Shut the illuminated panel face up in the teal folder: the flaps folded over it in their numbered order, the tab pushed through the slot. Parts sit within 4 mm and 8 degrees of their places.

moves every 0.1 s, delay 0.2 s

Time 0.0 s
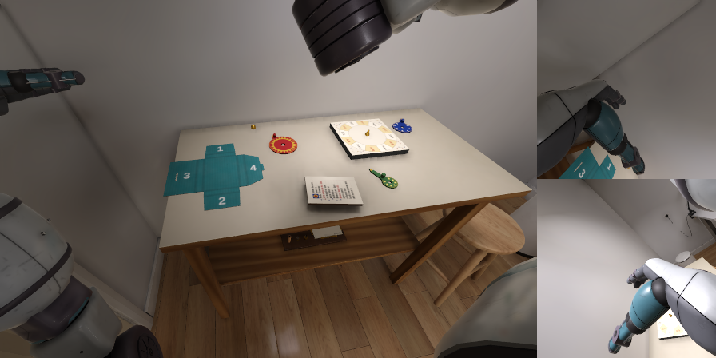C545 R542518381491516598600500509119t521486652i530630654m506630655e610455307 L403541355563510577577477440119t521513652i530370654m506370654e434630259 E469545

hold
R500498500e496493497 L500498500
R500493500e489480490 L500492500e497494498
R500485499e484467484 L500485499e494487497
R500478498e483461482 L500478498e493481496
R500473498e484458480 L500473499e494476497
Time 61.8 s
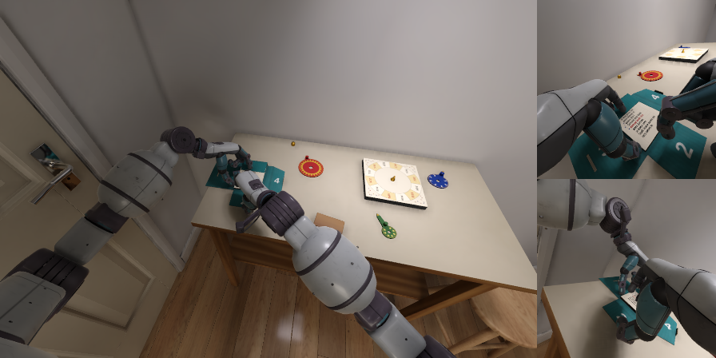C549 R475649364470589534466457584038t522518644i523598645m508555593e581648250 L470655394535592483436511424051t525490653i523392655m508446590e381625287 E511549

R501515503
R500511503500500501500
R500507504
R501505505
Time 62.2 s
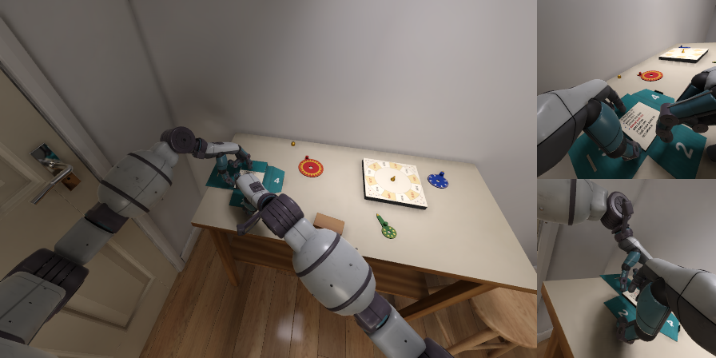C549 R475653365470589534466456584038t522518644i523598645m508555593e581649249 L470655394535592483436511424051t525490653i523392655m508446591e381625287 E511549

R501504507t500499500
R501503507
R500500506t499499500
R500495505
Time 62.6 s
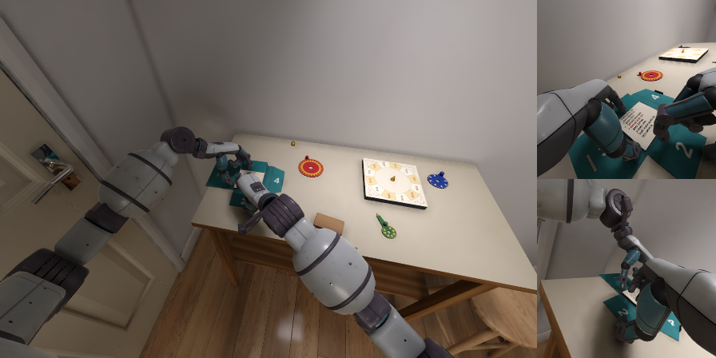C549 R476654366469589534467456584038t523518643i523598645m508555593e581648250 L470655395535592483435511424051t525490653i523392655m508446591e381625287 E511549

R500491505
R501487506
R501486508t498501499
R502485511
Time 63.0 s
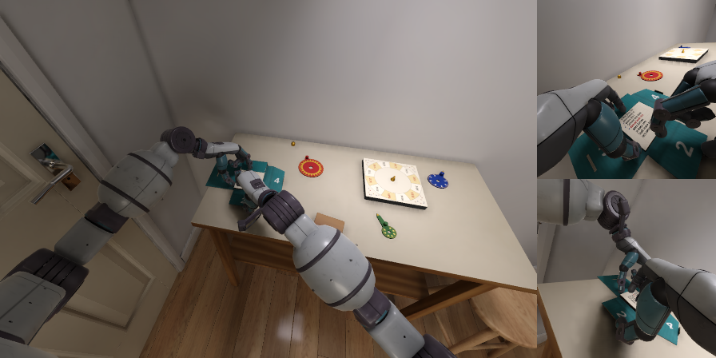C549 R476651367469589534467457584040t523517644i523598645m508555593e581648251 L470655395535592483436511424051t525490653i523391655m508446591e381625287 E511549

R502487514
R503490515t497503499
R502495512
Rt497503499
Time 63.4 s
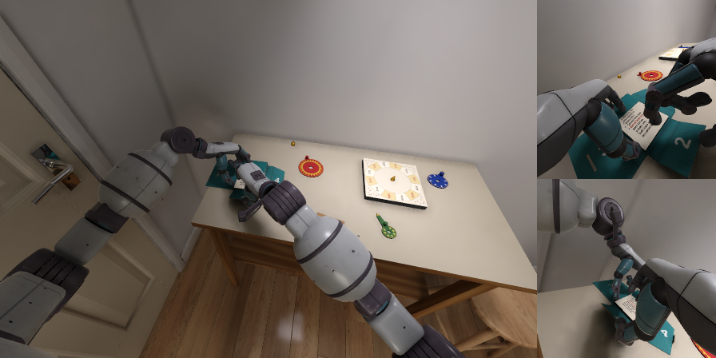C549 R476645371469589534467457584040t524516643i523598645m508555593e581646256 L470655395535592483436511424051t525489653i523391655m508446591e381625287 E511549

R500502504
hold
hold
R500502502
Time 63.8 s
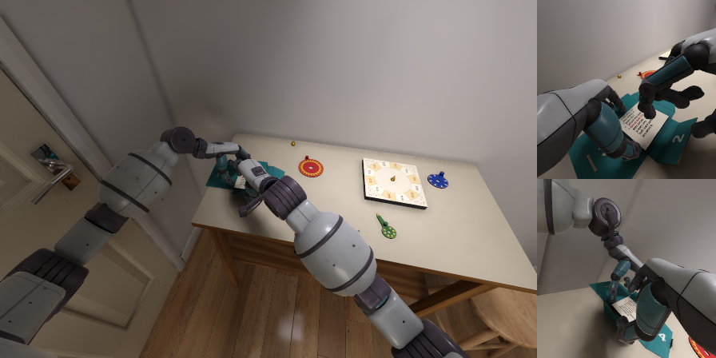C549 R476644372469589534467457584037t522519642i523598645m508555593e581645257 L470655395535592483436511424051t525490653i523391655m508446591e381625287 E511549

hold
R500501499500500500500
R499498494t499500501
R500502488501504500500t499499501
R503511483503509500500
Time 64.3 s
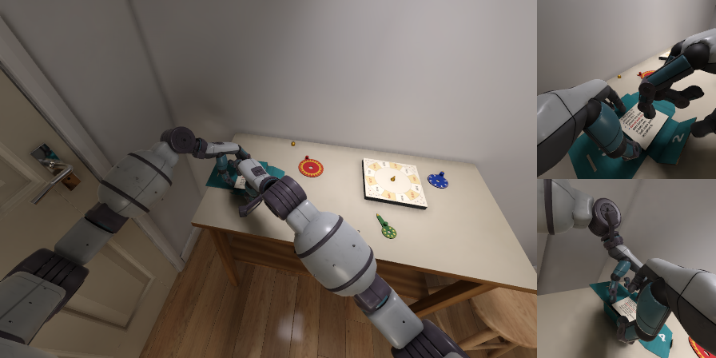C549 R476644371470589534467457584037t521519642i522598645m508555593e581646256 L470655394535592483436511424051t525490653i523391655m508446591e381625287 E511549

R504520483504513500500t501499500e478522458
R505524489505515500500
R505521501504514500500
R505515513502510500500t501500500
